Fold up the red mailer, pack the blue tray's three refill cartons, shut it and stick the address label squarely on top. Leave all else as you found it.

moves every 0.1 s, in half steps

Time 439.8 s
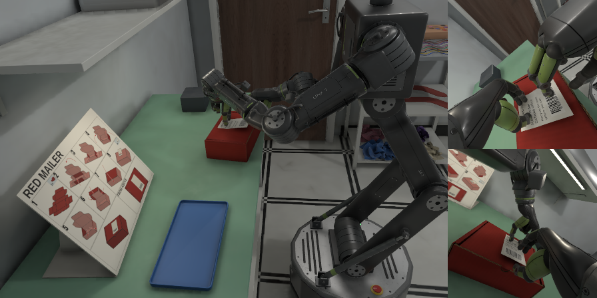C532 R514643538455589510417455532033t515523624i523571625m506571625r490540566l478540559e597651576 L488649544500600500488500401024t516472624i523433625m506433624r490459565l479461558e529615464

R565456537505508509500e532504520 L504488499t499503501
R560460549509514516500e533502532 L509480498
R546468558510520521500e533502535 L517482496m500499500r500500501l500500501
R536476561511524525500m500501500e531500537 L526490494t500501500
R525482560512526527500e525498536 L526500491r500500501
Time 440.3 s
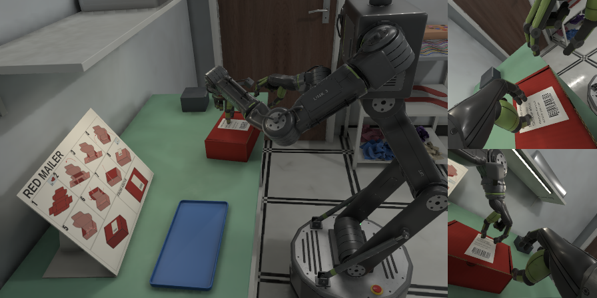C532 R526634553443579525432438540049t515515624i523579625m506579625r490540566l478540559e606651584 L492646543499600500488500401029t515475624i523431625m506431625r490459565l479461559e529615461

R518488558512526524500e518496534 L523508493
R510492549511522519500 L515514496
R504496536507516515500 L509518498
R503498519505508509500 L504518499
R502498506 L502516499
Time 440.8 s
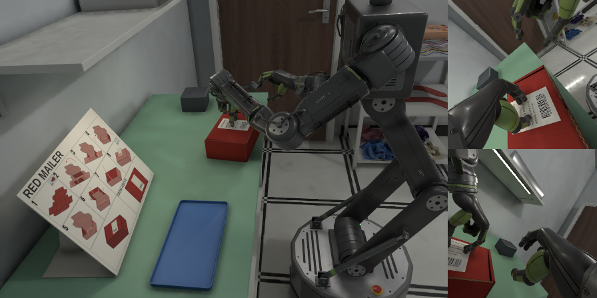C532 R527633563437568539448427544050t515515624i523579625m506579625r490540566l478540559e610650591 L494649542499600500488500401030t515476624i523431625m506431625r490459566l479461559e531618459

hold
L502514499
L502506499m500500501
L503494497t499500500
L506486498
